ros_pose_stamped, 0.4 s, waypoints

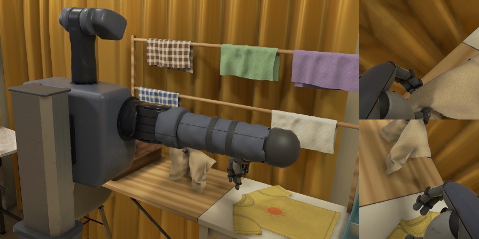R 420 -357 112, 0 0 -100, 81 58 0, 40, tips 15 19 124, 24 74 125, 6 74 125, -10 40 66, -21 39 60. L 553 -110 134, 13 -4 -99, -95 27 -14, 22, tips 15 -31 123, 23 -68 125, 6 -68 125, -10 -43 55, -22 -42 51. Base. Camera -715 -689 680, 86 43 -28, 46 -89 4
right_pose: {position: {x: 0.4203, y: -0.3572, z: 0.1125}, orientation: {x: 0.458, y: 0.889, z: 0.001, w: 0.000}}
right_gripper: {position: 0.0401}
right_thumb: {thumb_x: 0.0152, thumb_y: 0.0193, thumb_z: 0.1244}
right_index: {index_x: 0.0237, index_y: 0.0744, index_z: 0.1250}
right_middle: {middle_x: 0.0064, middle_y: 0.0744, middle_z: 0.1254}
right_ring: {ring_x: -0.0098, ring_y: 0.0402, ring_z: 0.0661}
right_little: {little_x: -0.0213, little_y: 0.0387, little_z: 0.0597}
left_pose: {position: {x: 0.5528, y: -0.1096, z: 0.1339}, orientation: {x: -0.602, y: 0.796, z: -0.055, w: 0.043}}
left_gripper: {position: 0.0220}
left_thumb: {thumb_x: 0.0153, thumb_y: -0.0309, thumb_z: 0.1235}
left_index: {index_x: 0.0232, index_y: -0.0680, index_z: 0.1253}
left_middle: {middle_x: 0.0065, middle_y: -0.0678, middle_z: 0.1246}
left_ring: {ring_x: -0.0100, ring_y: -0.0433, ring_z: 0.0554}
left_little: {little_x: -0.0220, little_y: -0.0422, little_z: 0.0505}
base: {forward: 0.0000, left: 0.0000, turn_left: 0.000}

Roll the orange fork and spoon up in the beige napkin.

right_pose: {position: {x: 0.4206, y: -0.3572, z: 0.1125}, orientation: {x: 0.458, y: 0.889, z: 0.001, w: 0.000}}
right_gripper: {position: 0.0405}
right_thumb: {thumb_x: 0.0154, thumb_y: 0.0189, thumb_z: 0.1244}
right_index: {index_x: 0.0237, index_y: 0.0745, index_z: 0.1250}
right_middle: {middle_x: 0.0064, middle_y: 0.0745, middle_z: 0.1253}
right_ring: {ring_x: -0.0099, ring_y: 0.0403, ring_z: 0.0656}
right_little: {little_x: -0.0211, little_y: 0.0388, little_z: 0.0598}
left_pose: {position: {x: 0.5535, y: -0.1104, z: 0.1367}, orientation: {x: -0.602, y: 0.795, z: -0.055, w: 0.043}}
left_gripper: {position: 0.0071}
left_thumb: {thumb_x: 0.0168, thumb_y: -0.0483, thumb_z: 0.1180}
left_index: {index_x: 0.0221, index_y: -0.0580, index_z: 0.1231}
left_middle: {middle_x: 0.0060, middle_y: -0.0585, middle_z: 0.1215}
left_ring: {ring_x: -0.0101, ring_y: -0.0435, ring_z: 0.0554}
left_little: {little_x: -0.0216, little_y: -0.0422, little_z: 0.0504}
